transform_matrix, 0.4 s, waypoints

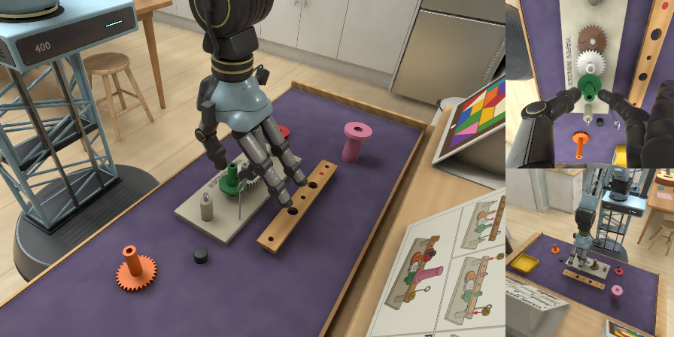R 694 -85 895, 0 0 -100, 100 -8 0, 28, tips 0 -27 176, 30 120 161, 0 24 178, -30 125 157. Camera 934 -464 1277, -35 67 -65, 87 49 4
matrix: 0.079 0.997 0.002 0.694 0.997 -0.079 0.000 -0.085 0.000 0.002 -1.000 0.895; gripper: 0.028; thumb: 0.000 -0.027 0.176; index: 0.030 0.120 0.161; middle: 0.000 0.024 0.178; ring: -0.030 0.125 0.157

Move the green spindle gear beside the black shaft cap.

matrix: 0.079 0.997 0.003 0.694 0.997 -0.079 0.000 -0.085 0.000 0.003 -1.000 0.895; gripper: 0.017; thumb: 0.000 -0.021 0.176; index: 0.030 0.125 0.157; middle: 0.000 0.018 0.178
